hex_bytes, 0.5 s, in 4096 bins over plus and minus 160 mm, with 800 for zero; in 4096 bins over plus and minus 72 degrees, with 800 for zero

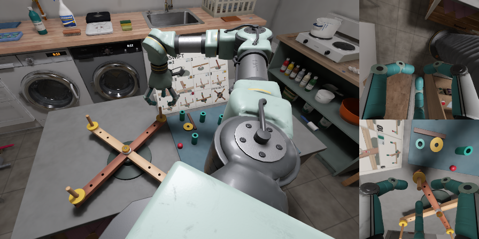R -66 475 545, 1 100 0, -4 0 -100, 53, tips 0 -34 135, 30 17 136, -30 17 135. L -460 343 -182, 1 100 0, 47 -1 88, 22, tips 0 19 133, 17 -10 133, -16 -9 133. Base. Head -61 47. Camera 636, 1 73 68, 100 -1 0

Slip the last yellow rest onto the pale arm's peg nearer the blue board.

83B7E280C7FC7F4800A038008008008008008008008008007D083E7E2809809800D7A8008008008008008008008008005144BE890800800
